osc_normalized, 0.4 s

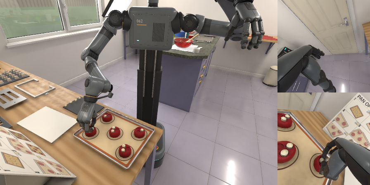R 603 -237 35, 0 1 -100, 99 -17 0, 2, tips 17 32 108, 25 55 109, 6 45 64, -14 43 57. L 440 358 445, 0 -2 -100, -97 -24 0, 96, tips 17 13 122, 29 -106 123, 6 -107 125, -18 -107 121. Base. Camera 1081 56 572, -84 -11 -53, -14 99 2

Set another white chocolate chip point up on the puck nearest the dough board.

[0.001, 0.002, 0.019, 0.000, 0.000, 0.000, 0.94, -0.007, -0.051, 0.020, 0.006, 0.045, 0.024, 0.000, 0.000, 0.000, 0.000, 0.000, 0.000, 0.000, 0.000, 0.000, 0.000, 0.000, 0.000, -1.00, 0.000, 0.000, 0.000, 0.000, 0.000, 0.000, 0.000, 0.000, 0.000, 0.000, 0.000, 0.000, 0.000, 0.000, 0.000]
